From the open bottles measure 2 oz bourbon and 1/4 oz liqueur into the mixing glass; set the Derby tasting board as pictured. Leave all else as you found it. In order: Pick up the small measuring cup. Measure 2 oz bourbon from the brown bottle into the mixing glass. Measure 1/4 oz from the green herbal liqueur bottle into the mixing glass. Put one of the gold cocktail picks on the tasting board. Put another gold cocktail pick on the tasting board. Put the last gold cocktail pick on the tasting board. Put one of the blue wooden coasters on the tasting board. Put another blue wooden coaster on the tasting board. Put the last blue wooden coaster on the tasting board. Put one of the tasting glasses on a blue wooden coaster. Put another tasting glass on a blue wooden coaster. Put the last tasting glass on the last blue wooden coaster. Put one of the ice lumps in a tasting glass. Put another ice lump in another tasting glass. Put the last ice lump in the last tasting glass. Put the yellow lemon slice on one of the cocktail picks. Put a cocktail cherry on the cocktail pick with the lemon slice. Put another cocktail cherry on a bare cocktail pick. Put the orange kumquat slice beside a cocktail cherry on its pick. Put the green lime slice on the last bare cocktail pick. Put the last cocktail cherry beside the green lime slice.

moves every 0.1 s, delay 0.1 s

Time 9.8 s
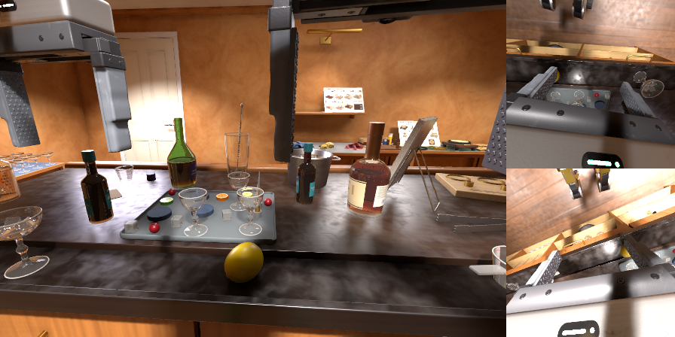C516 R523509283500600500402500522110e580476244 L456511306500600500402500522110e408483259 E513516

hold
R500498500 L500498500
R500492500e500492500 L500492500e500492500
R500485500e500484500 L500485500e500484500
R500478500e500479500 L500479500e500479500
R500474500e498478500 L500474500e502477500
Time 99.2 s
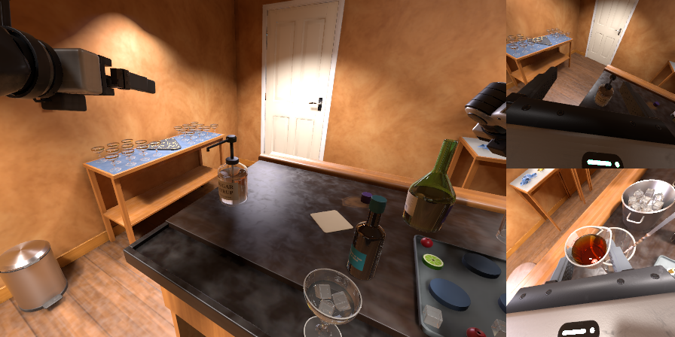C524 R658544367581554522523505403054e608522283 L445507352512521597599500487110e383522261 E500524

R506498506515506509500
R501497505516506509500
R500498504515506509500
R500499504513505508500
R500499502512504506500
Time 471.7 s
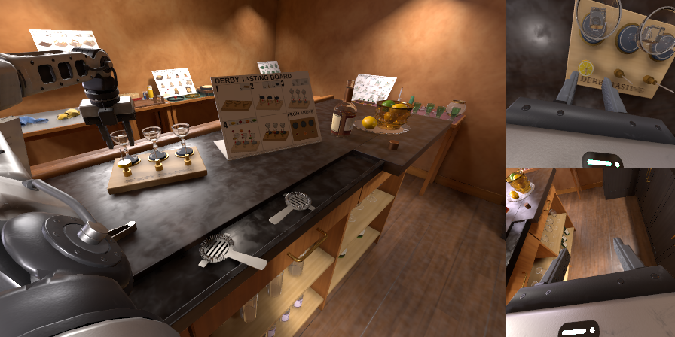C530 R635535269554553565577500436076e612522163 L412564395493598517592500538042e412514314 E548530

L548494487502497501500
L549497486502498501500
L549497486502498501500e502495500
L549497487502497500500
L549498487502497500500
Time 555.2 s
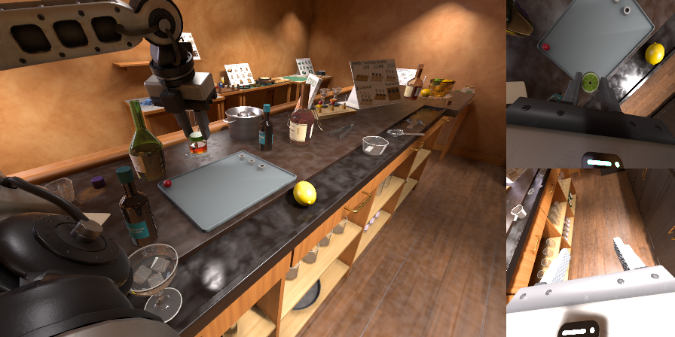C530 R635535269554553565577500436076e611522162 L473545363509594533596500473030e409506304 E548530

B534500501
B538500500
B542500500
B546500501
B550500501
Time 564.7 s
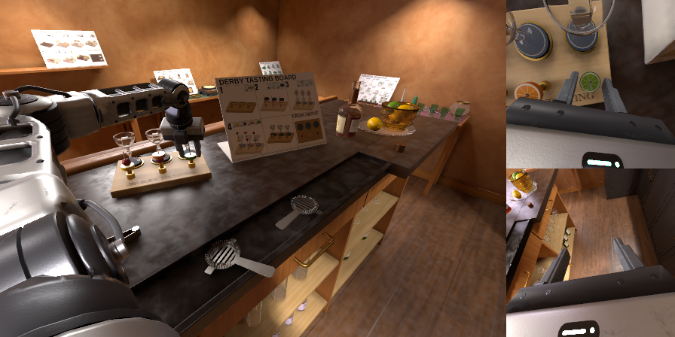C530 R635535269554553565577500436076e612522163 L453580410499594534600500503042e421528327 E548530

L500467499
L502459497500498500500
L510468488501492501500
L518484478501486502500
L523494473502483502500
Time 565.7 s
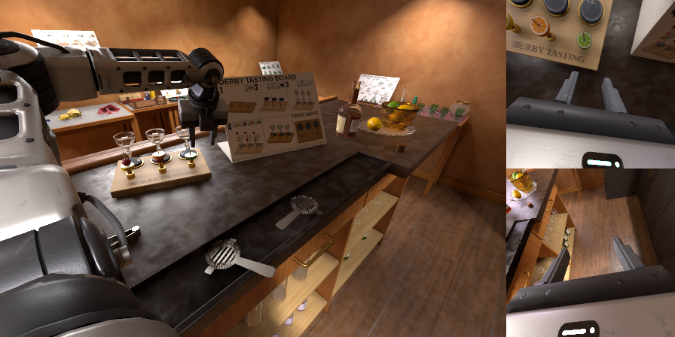C530 R635535269554553565577500436076e612522163 L469563392479591535591505542042e425511325 E548530

L524500470502482502500
L524499471502482503500
L521499474501484502500
L518500478501487502500
L510500487501492501500
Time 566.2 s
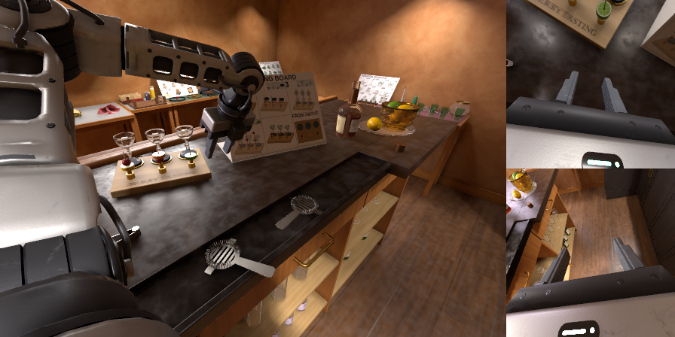C530 R635535269554553565577500436076e612522163 L481563377464589529573507568042e437500327 E548530

L504500495
hold
hold
hold
hold
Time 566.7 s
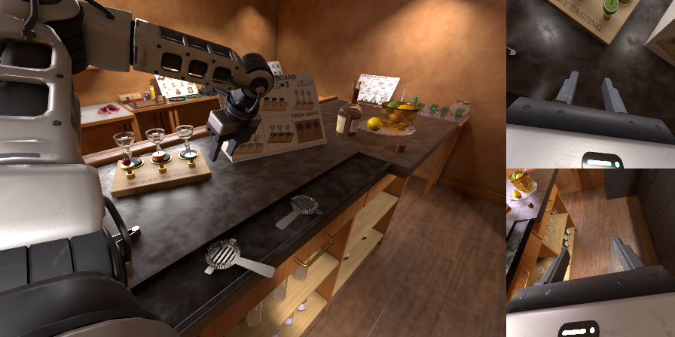C530 R635535269554553565577500436076e612522163 L483563375462588528570507571042e441497327 E548530

B499500500
B495500500
B490500500
B484500500
B479500500
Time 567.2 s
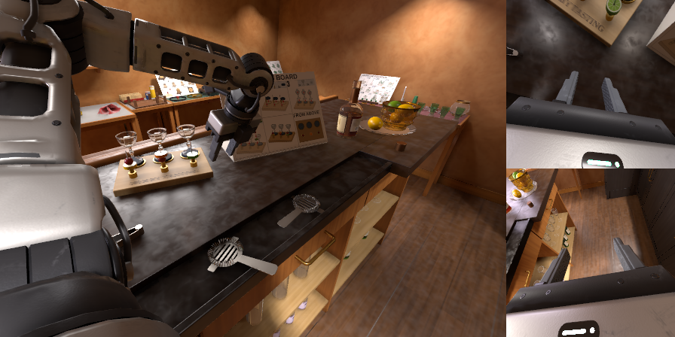C530 R635535269554553565577500436076e612522163 L483563375462588528570507571042e441497328 E548530

B473500500
B468500500
B464500500
B459500499
B454500499
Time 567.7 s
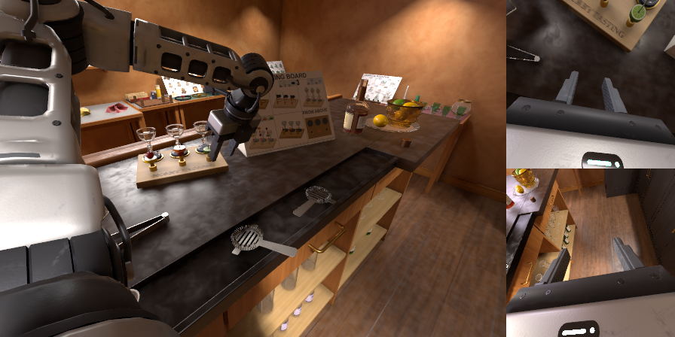C530 R635535269554553565577500436076e614522164 L483563375463588528570507571042e443497329 E548530

B450500500
B447500500
B443500500
B439500499
B436500499
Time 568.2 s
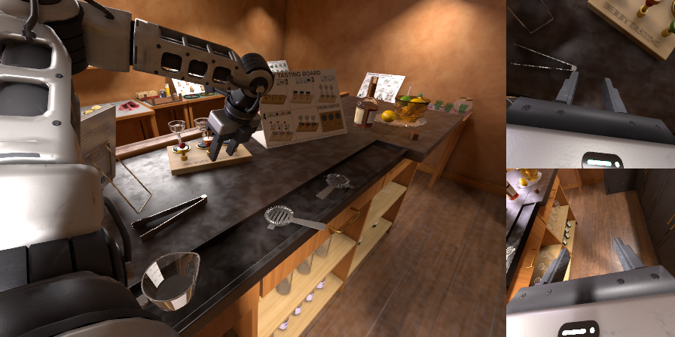C530 R635535269554553565577500436076e614522165 L483563375462588528570507571042e443497329 E548530

B433500500
B431500500
B429500500
L500500500 B427500499
B426500499
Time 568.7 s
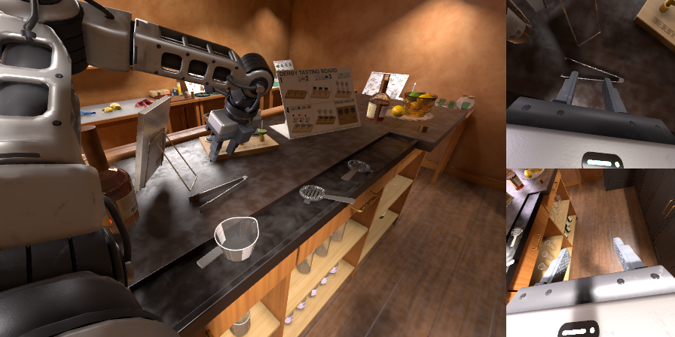C530 R635535269554553565577500436076e615522165 L483563375463588528570507571042e444497330 E548530

B425500499
B424500500
B424500500
B424500500
B425500499
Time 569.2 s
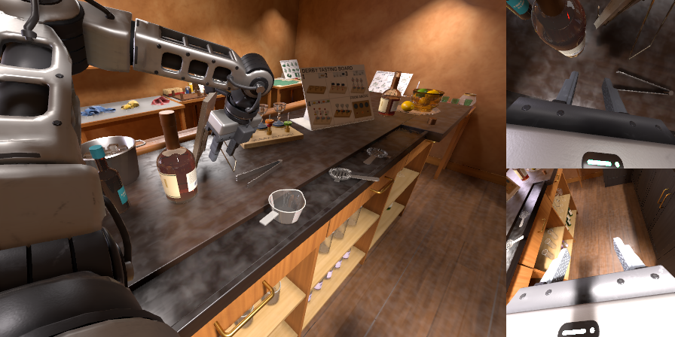C530 R635535269554553565577500436076e615522166 L483563375463588528570507571042e444497330 E548530

B426500499
B428500500
B429500500
B431500500
B434500499
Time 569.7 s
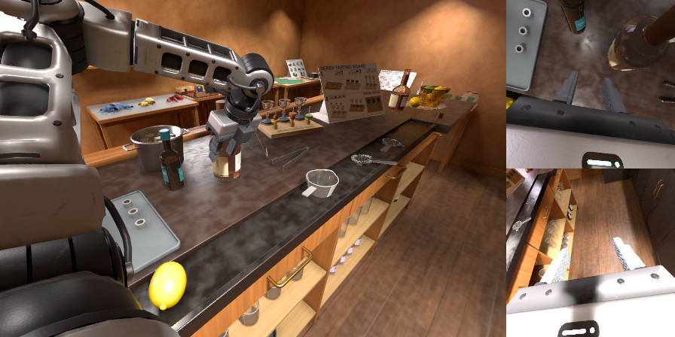C530 R635535269554553565577500436076e615522165 L483563375463588528570507571042e444497330 E548530

B437500499
B440500500
B444500500
B448500500
B451500499
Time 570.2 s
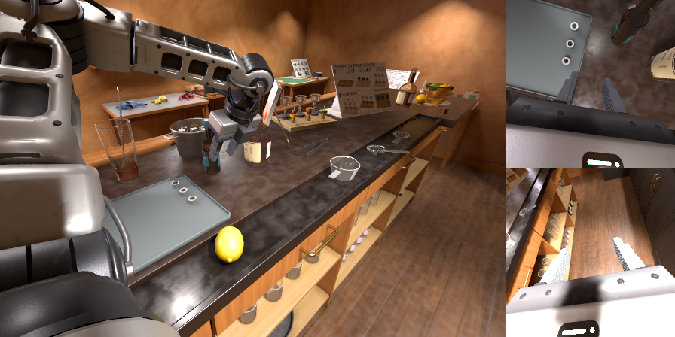C530 R635535269554553565577500436076e614522165 L483563375463588528570507571042e443497329 E548530

B455500500
B460500500
B465500500
B470500499
B475500500
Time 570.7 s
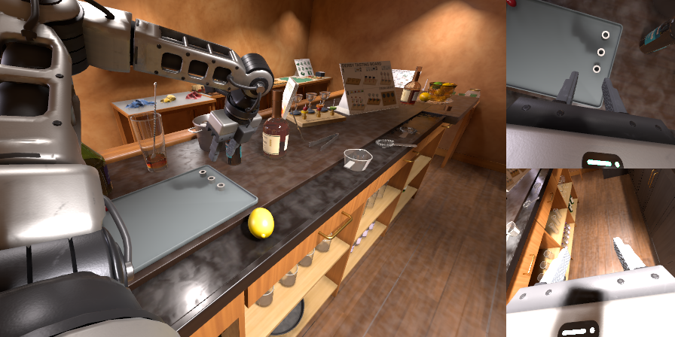C530 R635535269554553565577500436076e613522164 L483563375463588528570507571042e442497329 E548530

B481500500
B486500500
B491500500
hold
hold
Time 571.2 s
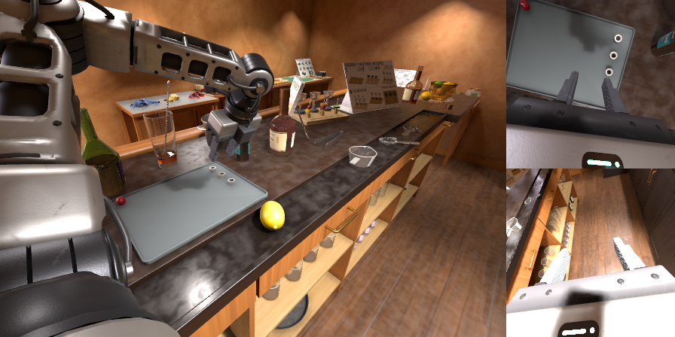C530 R635535269554553565577500436076e612522163 L483563375463588528570507571042e441497328 E548530

hold
hold
hold
L487503498501495501497
L473507497501489502496
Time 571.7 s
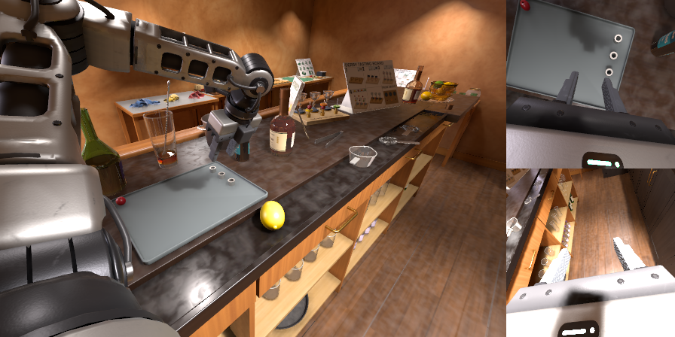C530 R635535269554553565577500436076e612522163 L483563375462588528570507571041e441497327 E548530

L463510496502485502500
L459510495502483503497
L457510494502482503500
L457510494502482503497
L457511494502482503500
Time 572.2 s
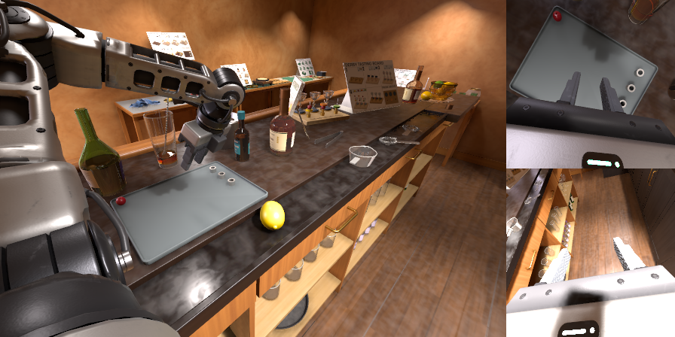C530 R635535269554553565577500436076e612522163 L462568372452586518546507589032e431502325 E548530

L457511494502482504497
L457510494502482504500
L457510494503482504497
L457510494503482503500
L458510494502482503500
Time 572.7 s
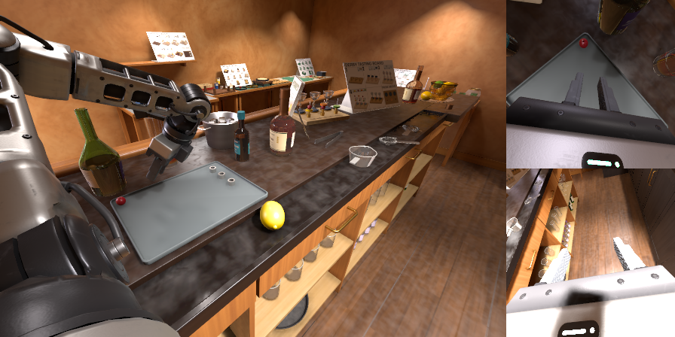C530 R635535269554553565577500436076e612522163 L439574369443582504514504599026e423504319 E548530

L458511494502482503500
L459511495502483503500
L464509495502485503500
L470507495502487503500
L483504497
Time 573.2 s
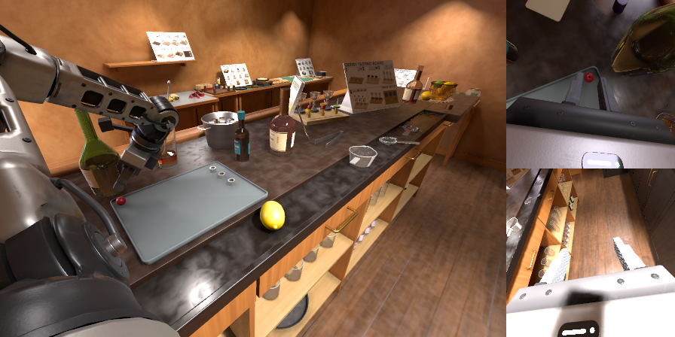C530 R635535269554553565577500436076e612522163 L418580366440579489483501599026e420503316 E548530

hold
L500500500500500500500
hold
L500501500
L501508501
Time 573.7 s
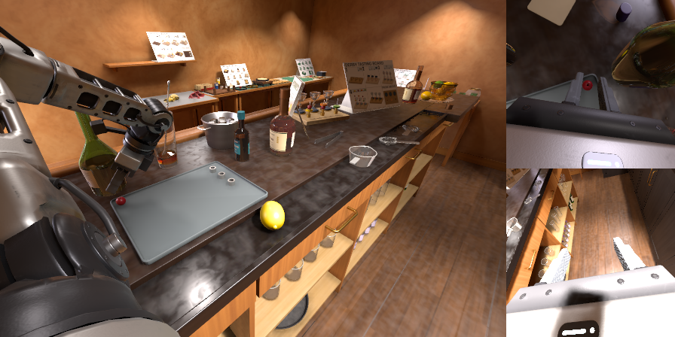C530 R635535269554553565577500436076e612522163 L415580365440579487479500598026e420503316 E548530

L501515501500499500500
L501519501
L500519500
L500517500
L500514500
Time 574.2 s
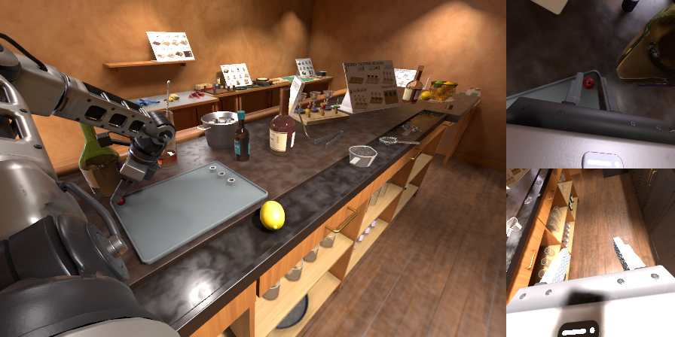C530 R635535269554553565577500436076e612522163 L415588366440579487478500598026e420507318 E548530

L501509500
hold
L500500500
L500500500500500500497
L500500500499500500496
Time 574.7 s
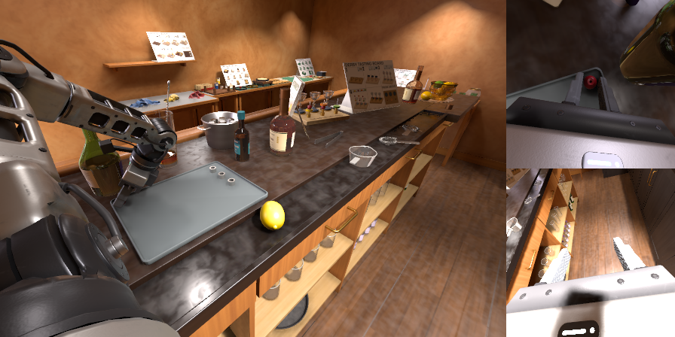C530 R635535269554553565577500436076e612522163 L415592366440579487478500598026e420509320 E548530

hold
L500500500500500500497
hold
hold
L500500500500500500496
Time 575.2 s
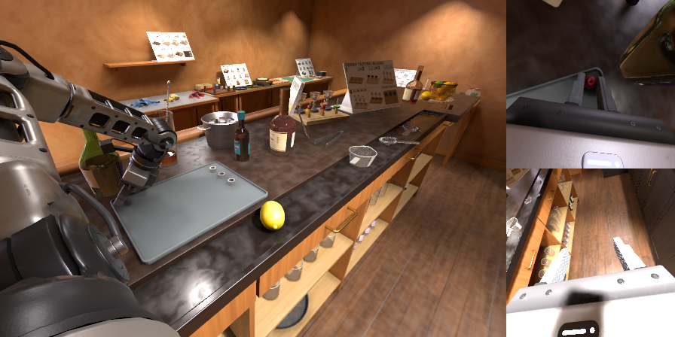C530 R635535269554553565577500436076e612522163 L416592366440579486478500598021e420509320 E548530

L500500500500500500509
hold
hold
hold
hold
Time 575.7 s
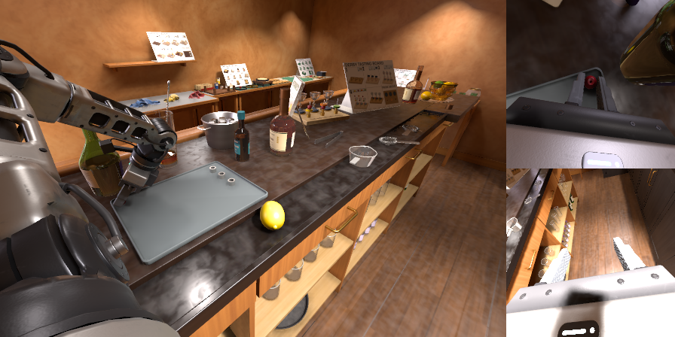C530 R635535269554553565577500436076e612522163 L416592366440579486478500598021e420509320 E548530

L500493500
L501486500500501500500
L508484501500503500500
L517486502500506500500
L528485505500511500500
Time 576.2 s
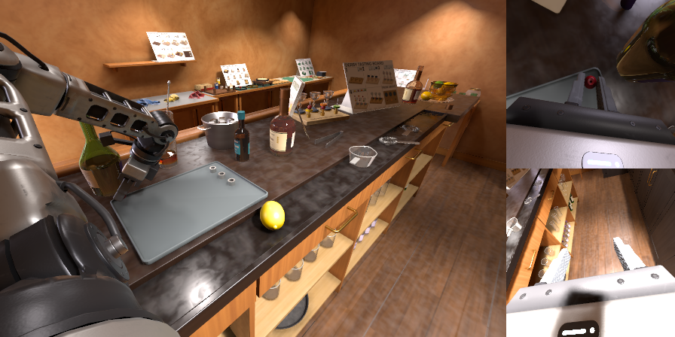C530 R635535269554553565577500436076e612522163 L418586366440579488481500598021e420507319 E548530

L537483506500516500500
L542482506500517500500
L544482507500517500500
L544482507500517500500
L544481507500518500500
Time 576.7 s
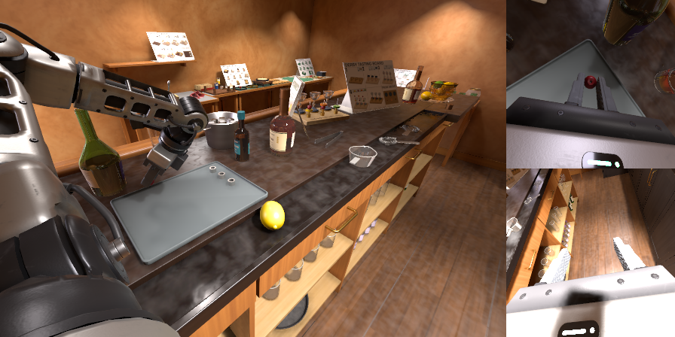C530 R635535269554553565577500436076e612522163 L439577369439579506510500599021e422506320 E548530

L543481507500517500500e515495509
L544481507500517500500e523484508
L545482507500518500500e525481507
L546482506500518499500e524483505
L545481506500517499500
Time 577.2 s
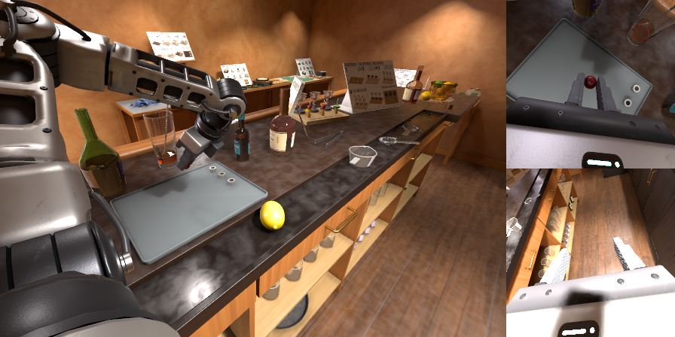C530 R635535269554553565577500436076e612522163 L462567373443578526541500591021e432502325 E548530

L544481506500517499500
L538484506500515499500
L529488504500511500500
L516494503500506500500
hold
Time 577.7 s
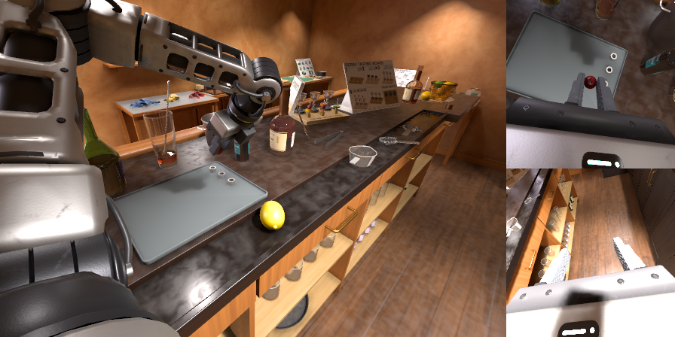C530 R635535269554553565577500436076e612522163 L482559376452578539563500577021e444494327 E548530

L500500500
hold
hold
B503500500
B508500500
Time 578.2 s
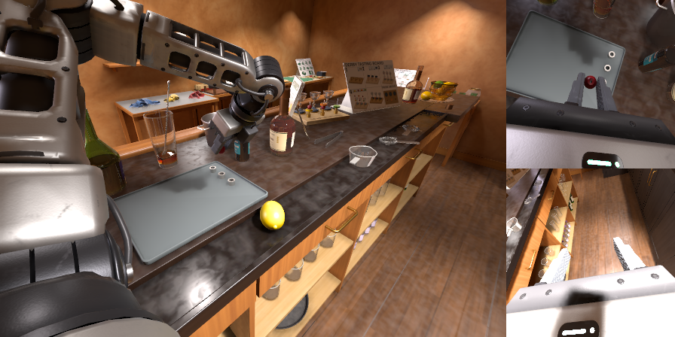C530 R635535269554553565577500436076e612522163 L482558376452579539564500577021e445494327 E548530

B513500500
B518500500
B523500499
B529500499
B534500499
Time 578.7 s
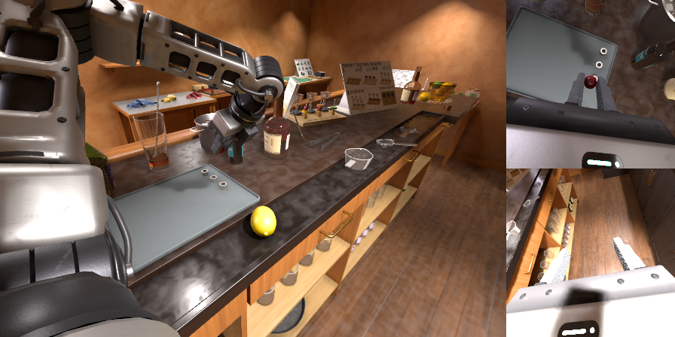C530 R635535269554553565577500436076e611522162 L482558376453579539564500577021e444494326 E548530

B538500500
B542500500
B547500499
B552500499
B555500499
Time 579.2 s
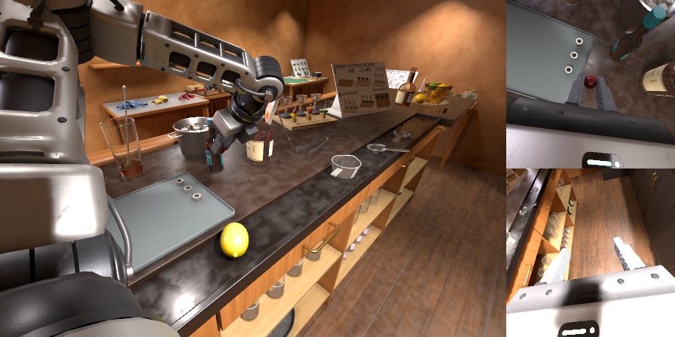C530 R635535269554553565577500436076e610522161 L482558376453579539564500577021e443494325 E548530

B558500499
B562500499
B565500499
B568500499
B570500498
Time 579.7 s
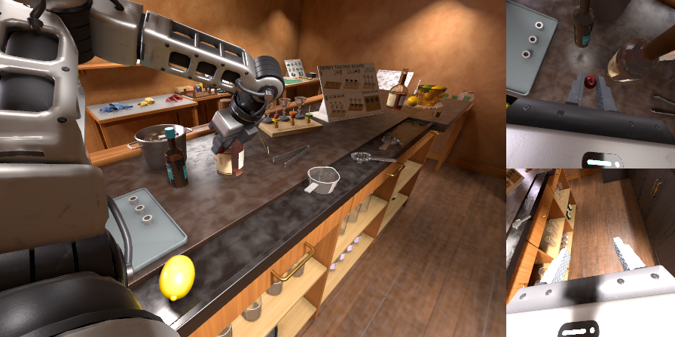C530 R635535269554553565577500436076e609522160 L482558376452579539564500577021e442494324 E548530

B572500498
B573500499
B574500499
B575500499
B576500499
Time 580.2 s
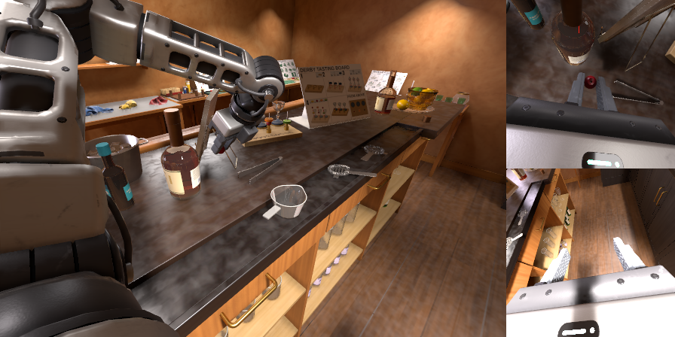C530 R635535269554553565577500436076e609522160 L482558376452579539564500577021e442494324 E548530

B576499499
B576499498
B575500498
B574500499
B573500499
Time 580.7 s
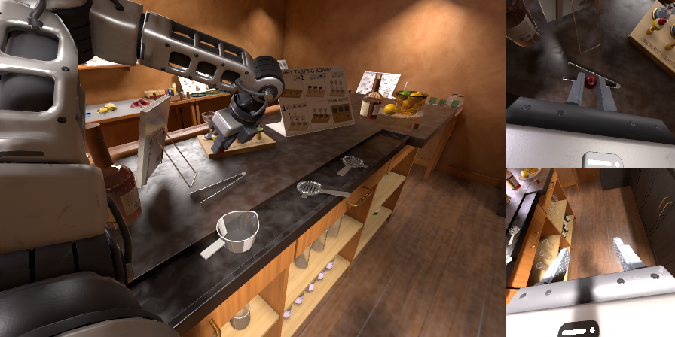C530 R635535269554553565577500436076e609522160 L482558376452579539564500577021e442494324 E548530

B571500499
B568500499
B566500499
B563500499
B560500499
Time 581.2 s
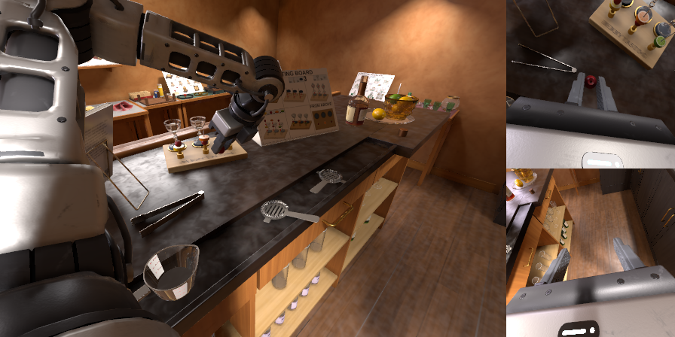C530 R635535269554553565577500436076e610522160 L482558376452579539564500577021e442494324 E548530

B557500499
B553500499
B549500499
B544500499
B540500499
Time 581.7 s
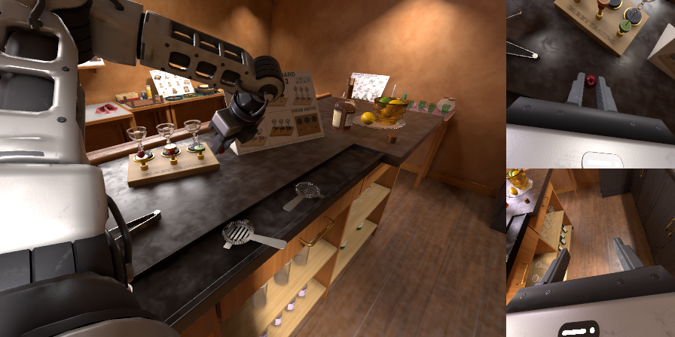C530 R635535269554553565577500436076e610522161 L482559376452579539564500577021e443494325 E548530

B535500499
B531500499
B526500500
B521500500
B515500500
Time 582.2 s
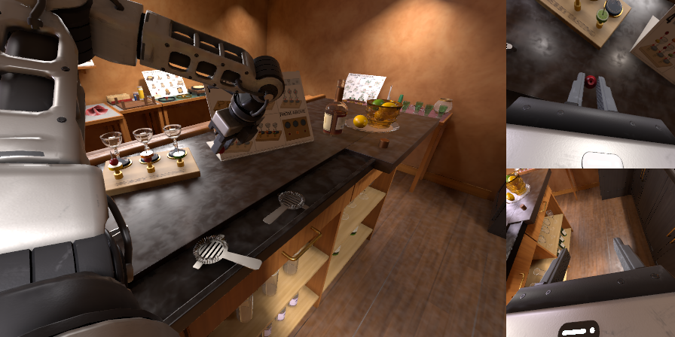C530 R635535269554553565577500436076e611522162 L482559376452579539564500577021e444494326 E548530

B509500500
B504500500
hold
hold
hold
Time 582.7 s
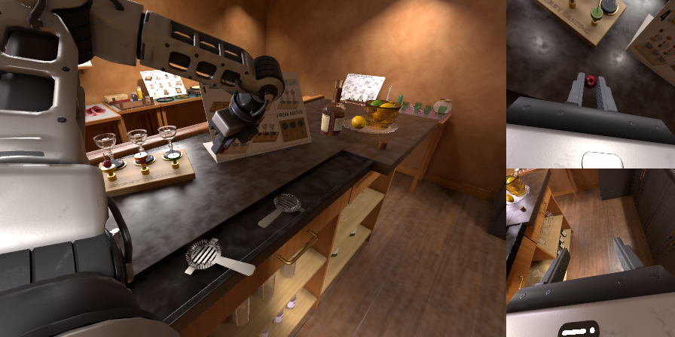C530 R635535269554553565577500436076e612522163 L482558376452579539564500577021e445494327 E548530

hold
L490500507500504500500
L479500515500509500500
L468500521500514500500
L463500525500516500500
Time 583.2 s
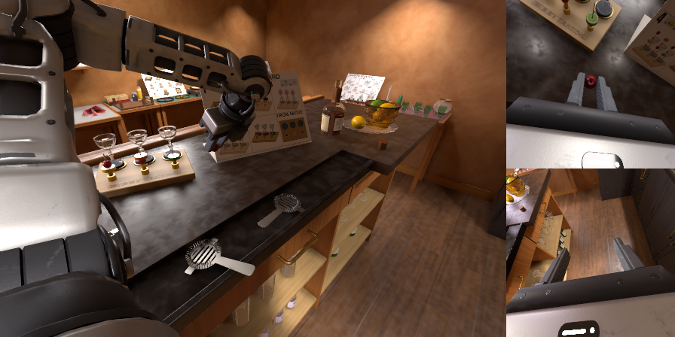C530 R635535269554553565577500436076e612522163 L476558380456579543570500571021e439496326 E548530

L462500526500517500500
L462500527501518501500e463519481
L462500527501518501500e471506477
L461500526500517500500
L461499526500517500500
